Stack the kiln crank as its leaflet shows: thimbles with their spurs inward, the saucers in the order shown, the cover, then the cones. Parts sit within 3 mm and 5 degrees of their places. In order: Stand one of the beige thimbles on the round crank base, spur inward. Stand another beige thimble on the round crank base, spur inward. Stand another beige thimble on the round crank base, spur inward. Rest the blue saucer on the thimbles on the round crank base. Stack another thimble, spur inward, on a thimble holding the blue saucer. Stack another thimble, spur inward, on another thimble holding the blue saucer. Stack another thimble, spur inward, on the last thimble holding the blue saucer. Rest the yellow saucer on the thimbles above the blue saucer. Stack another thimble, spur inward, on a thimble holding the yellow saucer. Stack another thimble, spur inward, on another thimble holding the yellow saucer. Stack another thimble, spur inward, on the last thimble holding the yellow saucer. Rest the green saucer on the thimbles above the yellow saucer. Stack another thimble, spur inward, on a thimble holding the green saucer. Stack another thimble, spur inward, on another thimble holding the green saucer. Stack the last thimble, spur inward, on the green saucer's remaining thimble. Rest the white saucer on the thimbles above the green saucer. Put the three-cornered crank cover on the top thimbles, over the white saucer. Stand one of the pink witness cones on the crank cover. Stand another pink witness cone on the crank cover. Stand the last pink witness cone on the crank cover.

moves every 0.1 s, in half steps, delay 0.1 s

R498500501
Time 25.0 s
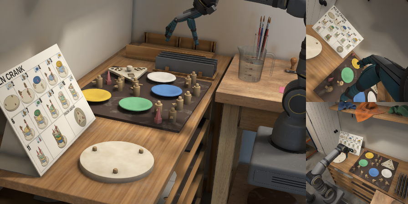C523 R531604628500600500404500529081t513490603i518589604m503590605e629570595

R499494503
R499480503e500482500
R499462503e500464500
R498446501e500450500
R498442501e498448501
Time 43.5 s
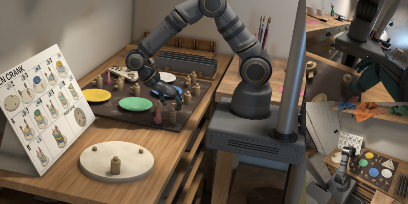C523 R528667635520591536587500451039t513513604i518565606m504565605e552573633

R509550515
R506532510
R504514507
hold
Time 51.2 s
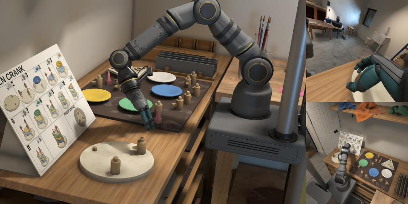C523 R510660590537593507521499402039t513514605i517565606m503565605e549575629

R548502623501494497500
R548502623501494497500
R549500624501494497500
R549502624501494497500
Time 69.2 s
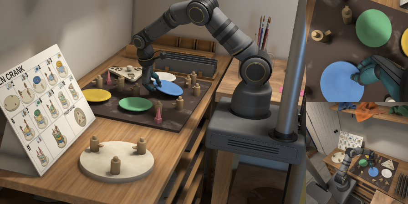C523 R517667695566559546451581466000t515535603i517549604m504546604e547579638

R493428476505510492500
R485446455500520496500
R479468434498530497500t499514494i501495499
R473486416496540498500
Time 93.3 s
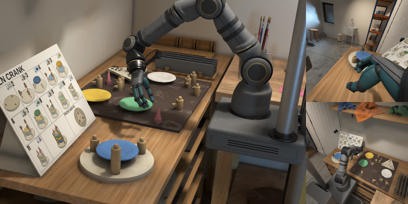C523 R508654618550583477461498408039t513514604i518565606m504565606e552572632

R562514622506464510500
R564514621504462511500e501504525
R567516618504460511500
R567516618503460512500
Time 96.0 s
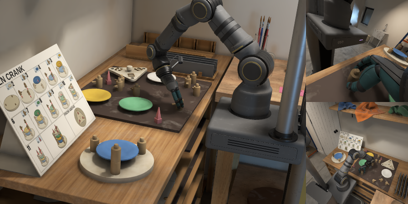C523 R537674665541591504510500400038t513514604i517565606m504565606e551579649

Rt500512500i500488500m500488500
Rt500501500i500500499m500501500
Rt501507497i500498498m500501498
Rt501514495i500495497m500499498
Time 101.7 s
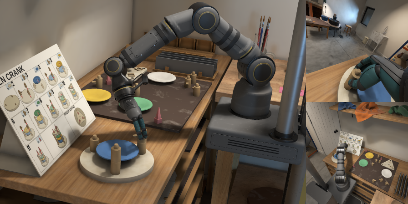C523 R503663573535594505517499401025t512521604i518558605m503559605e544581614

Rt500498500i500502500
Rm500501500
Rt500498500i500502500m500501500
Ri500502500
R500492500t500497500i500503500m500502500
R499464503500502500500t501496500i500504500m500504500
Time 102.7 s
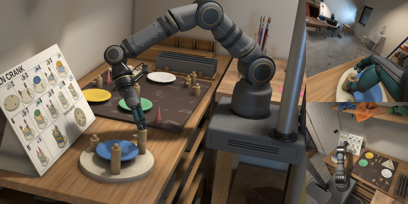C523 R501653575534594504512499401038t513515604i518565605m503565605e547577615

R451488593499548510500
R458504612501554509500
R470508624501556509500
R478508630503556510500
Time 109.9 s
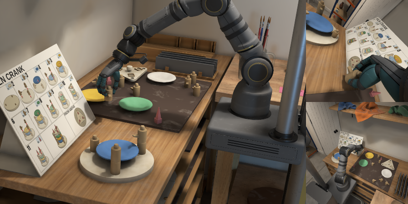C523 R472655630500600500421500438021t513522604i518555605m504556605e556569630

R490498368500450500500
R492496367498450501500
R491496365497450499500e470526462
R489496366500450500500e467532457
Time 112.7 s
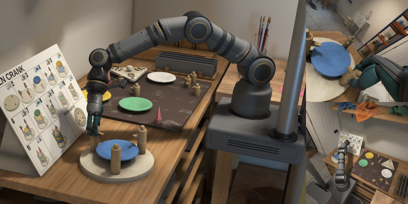C523 R467663572501600499484499401021t513522604i518555605m504556605e540588613

hold
hold
Rt500508498i499494498m500497499
Rt501500500i499500500m500500499
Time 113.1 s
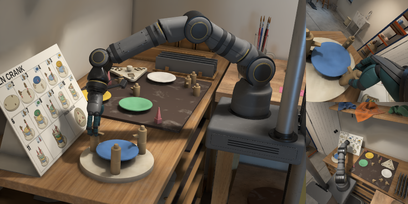C523 R467663572501600499484499401021t512522604i518555605m503556605e540588613

Rt501499500i499501500m500501500
Rt501499500i500502500m500502500
Rt501498500i500502500m500502500
Rt500497500i500503500m500503500
Rt500496500i500505500m500504500
Rt500497500
Rt500499500
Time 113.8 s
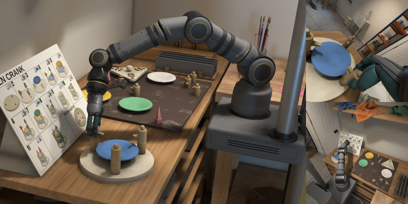C523 R467663572501600499484499401030t513518604i518560606m503560605e540588613

hold
R499480503t500497500i500503500m500503500
R499444505502500499500
R495418519504496500500t500505500i500494500m500495500
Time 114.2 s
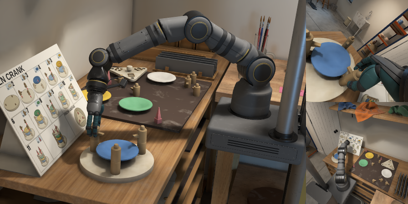C523 R467661572501600499484499401035t513515604i518564606m503563605e540588613

R490414541511490498500t500505500i500494500m500495500
R483432569516484500500t500505500i500494500m500495500
R480460594522478498500t500504500i500496500m500496500
R484488613527472498500t500499500i500498500m501500500
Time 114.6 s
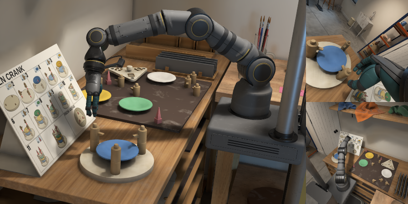C523 R465648580501600506491506401026t513520604i518558606m503559605e541586614

R495512622529470499500t500504499i500495499m500498499
R501528626531470500500t500501500i500499500m500498500
R508536626532470502500t500503500i500497499m500499500
R510540625531468505500t501508498i499495498m500497499
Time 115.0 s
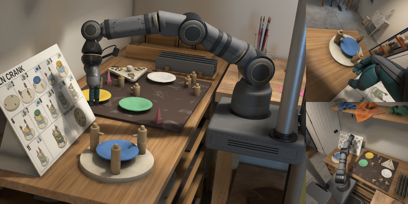C523 R464650602499597524509524403021t513522604i518555605m503556605e537591619

R511542627532468506500t500501500i500501500m500499500
R511540627530468507500t500502500i500500501e506490510
R511540627530468507500t500505499i500498500m500498500
R510540625530470510500t499498501i500502501m500501501
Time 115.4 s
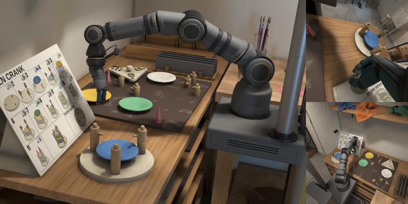C523 R465657625489591540526542413016t513525604i518554605m504555605e537590622

R511542627531470512500i500503500
R512540624529470513500
R511538619527470514500
R510532601522474513500t500499500
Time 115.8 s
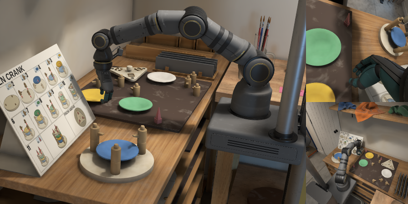C523 R466664648474581552537558428019t513524605i518555605m504556606e539588625

R507524573515482510500
R504514545510490505500
hold
hold
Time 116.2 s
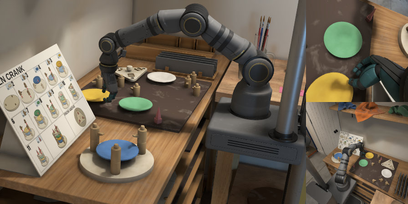C523 R467668660464575556541567438020t512523604i518556605m504556606e540586628

R501498502
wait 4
R499514503498500501500
R498528504
R496538505
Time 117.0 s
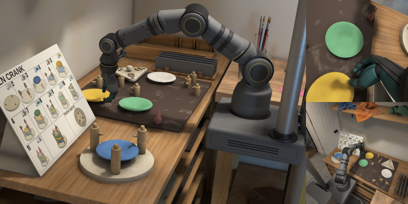C523 R467669661463574556541567438020t512523604i518556605m504556606e540586628

R495536508
R490524515
R486512523
R483502529
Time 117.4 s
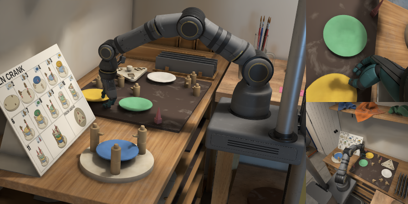C523 R466675662463574556541567438020t512523604i518556605m504556606e538590630

R481500530
R483498526
R486500523
hold
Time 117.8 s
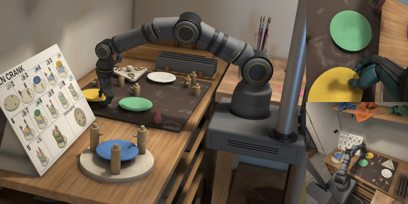C523 R463676667463575556541567438020t512523604i518556605m504556606e536594633

hold
R499498503
Rt500503500i500498500m500496499
Rt500505500i500496500m500494499
Rt500505500i500495500m500494500
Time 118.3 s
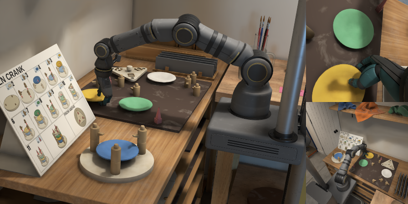C523 R462676668463574556541567438018t513524604i518555605m504554605e535596634

Rt500505500i500501500m500495500
Rt500504500m500495500
Rt500504500m500495500
Rt500505500m500500499
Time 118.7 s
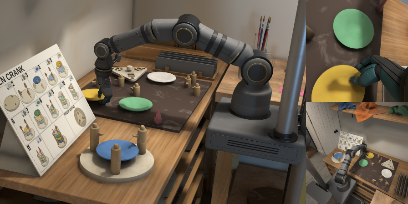C523 R462676668463574556541567438009t513530605i518555605m504548605e535596634

Rt500505500m500501500
Rt500501500i500499500m500498500
Rt501505498i500495499m500494499
Rt501511495i500491497m500491496
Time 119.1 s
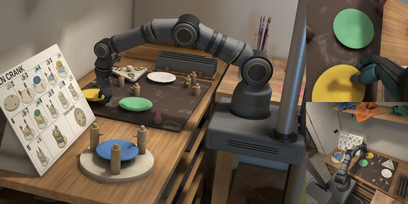C523 R462676668463574556541567438006t513533605i518555605m503548606e535596634

Rt502516493i499490497m500492496
hold
R500502500m501492496
hold
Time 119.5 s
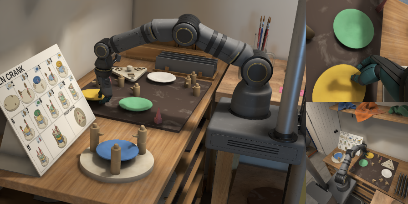C523 R462676669463574556541567438001t513535604i517550604m503546605e535596634

R501504502
R501504502
hold
hold
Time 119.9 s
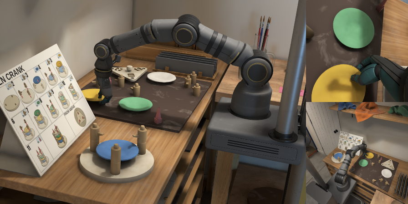C523 R462676668463574556541567438001t513535604i517550604m503546605e535596634

R501502502
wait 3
R503488501508500505500
R502476499516500511500
R502458499525500518500e519450451
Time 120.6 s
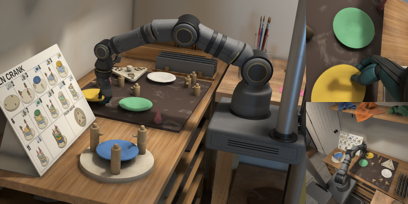C523 R462676669463573557540568439001t513535604i517550604m503546605e535596633

R502446496529500520500
R502428496526500517500t499514494m501492496
R504416491519498512500
R511420472510496505500
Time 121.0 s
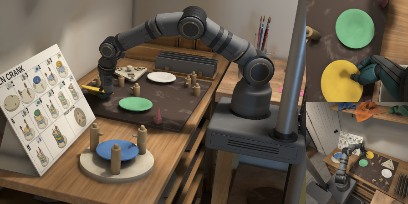C523 R462667668455559567532581451000t515535604i517549604m504544605e539587625

R521432445504494500500
R530456414503490498500
R538474393502488496500
R541488379502486496500t497514494i501495499m500493497
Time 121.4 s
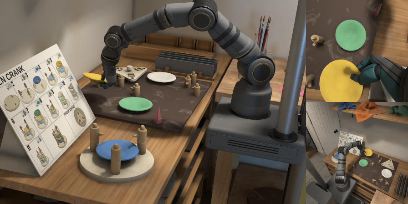C523 R465655660452555568532584456000t515535604i517549604m504544605e546578619

R544490375502484496500
R544492375502484496500
R544490375502484496500
R544492375502486496500e541484459
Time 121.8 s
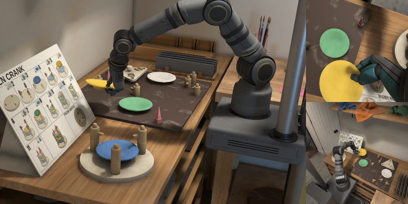C523 R472653638446555564538584461000t515535604i518549604m504545605e555571611

R544492375502486496500e539488460
R544492375502484496500t496514494
R544490375502484496500
R544490375502484496500
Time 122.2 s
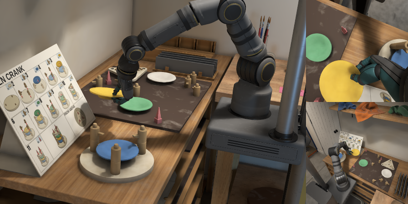C523 R480651615441555560543583466000t514535604i518549604m504545605e563568604

R544490375502486496500
R544492375502484496500
R542492376503484498500
R539492376503484498500
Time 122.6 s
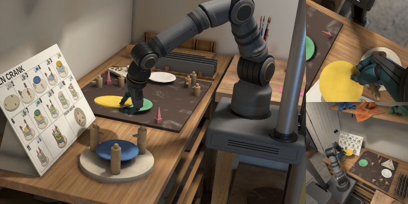C523 R488650589437555554549583472000t514535604i518549604m504545605e568569598

R533490377503486498500e510524452
R526494381503486498500
R516498387503486498500
R508510413503490498500
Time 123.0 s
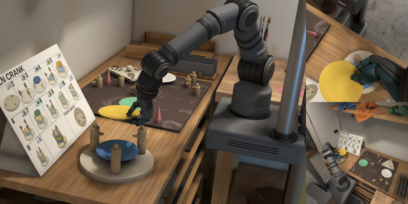C523 R494648567432555549552583479000t514535604i518549604m504545605e569574589

R504522437502492499500
R502528468
R500524488
R500514500
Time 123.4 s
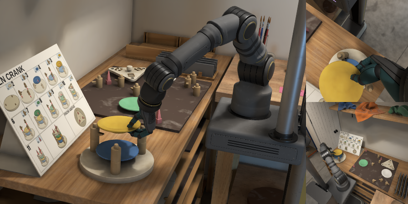C523 R495652556431555547554583482000t514535604i518549604m504545605e567578585

hold
R499500503
hold
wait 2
Rt496514494i500497499m500492496
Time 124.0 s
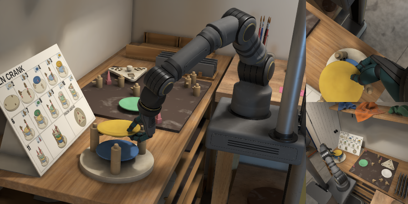C523 R495654556431555547553583482000t514535604i518549604m504545605e567579584

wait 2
R499516498
R497532495
R497540495
R499534498
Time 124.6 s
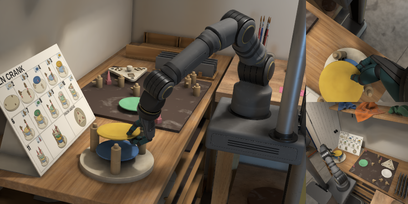C523 R494658555431555547553583483000t513535604i518549604m504545605e565581583

R501526502
R499520503
hold
R499504503
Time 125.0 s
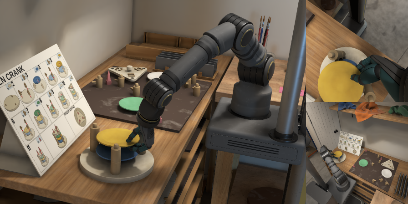C523 R494662555431555547553583482000t513535604i518549604m504545605e565582582

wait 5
Rt498507497i500498499m500496498
Rt499500500i500499500m500499500
Rt500499500i500501500m500501500
Rt500499500i500502500m500502500
Rt500498500i500503500m500502500
Rt499498500i500503500m500503500
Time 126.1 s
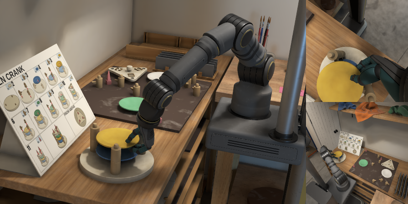C523 R494662555431555547553583483003t513533604i518551604m504547606e565583582

Rt499490500i500508501m500509500
hold
Ri500504501
Ri499500500
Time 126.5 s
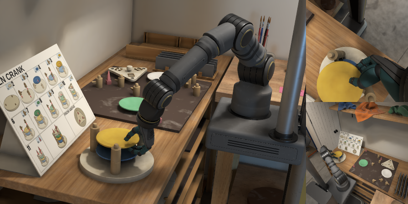C523 R494662555431555547553583483019t512525604i518558605m504555606e565583582

Ri499498500
Rt500499500
Ri500499500
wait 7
R507496496
R514496489
R523496484
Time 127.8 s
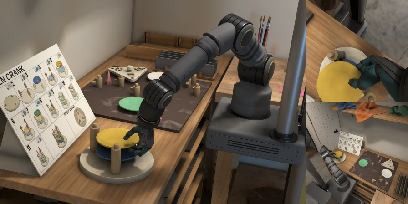C523 R495662554431555547553583483021t512523604i518556605m504556606e565582581

R525498480
R524498481
R521494485
R514474492
